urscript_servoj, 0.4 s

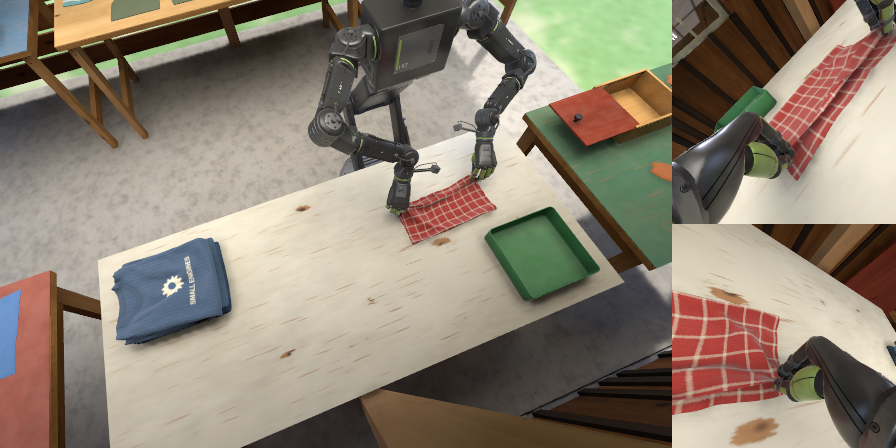R joints 87 38 -119 107 44 -73 118, 475 -192 28, -7 5 -100, 85 -52 -9, 0, tips 15 39 125, 20 52 126, 4 48 126, -13 47 122, -28 49 109. L joints 29 48 -60 117 10 -49 51, 456 129 26, 24 -10 -97, -89 37 -26, 0, tips 15 -42 124, 22 -48 125, 4 -49 126, -12 -47 122, -27 -49 110. Torso joints 444. Base. Camera 953 -585 1138, -42 12 -90, 36 93 -4
servoj([1.5119, 0.6590, -2.0856, 1.8706, 0.7737, -1.2664, 2.0664]) # right
rq_move(255) # right
set_thumb([0.015, 0.039, 0.125]) # right
set_index([0.020, 0.052, 0.126]) # right
set_middle([0.004, 0.048, 0.126]) # right
set_ring([-0.013, 0.047, 0.122]) # right
set_little([-0.028, 0.049, 0.109]) # right
servoj([0.4978, 0.8357, -1.0526, 2.0378, 0.1682, -0.8559, 0.8931]) # left
rq_move(255) # left
set_thumb([0.015, -0.042, 0.124]) # left
set_index([0.022, -0.048, 0.125]) # left
set_middle([0.004, -0.049, 0.126]) # left
set_ring([-0.012, -0.047, 0.122]) # left
set_little([-0.027, -0.049, 0.110]) # left
set_torso([0.444])
set_base([0.000, 0.000, 0.0000])

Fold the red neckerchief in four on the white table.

servoj([1.5060, 0.6617, -2.0865, 1.8800, 0.7660, -1.2740, 2.0779]) # right
set_thumb([0.016, 0.048, 0.121]) # right
set_index([0.021, 0.048, 0.124]) # right
set_middle([0.004, 0.050, 0.124]) # right
set_ring([-0.013, 0.053, 0.122]) # right
set_little([-0.028, 0.054, 0.110]) # right
servoj([0.4961, 0.8424, -1.0577, 2.0432, 0.1733, -0.8558, 0.8848]) # left
set_thumb([0.016, -0.048, 0.122]) # left
set_index([0.021, -0.047, 0.124]) # left
set_middle([0.004, -0.050, 0.125]) # left
set_ring([-0.013, -0.053, 0.122]) # left
set_little([-0.029, -0.054, 0.110]) # left
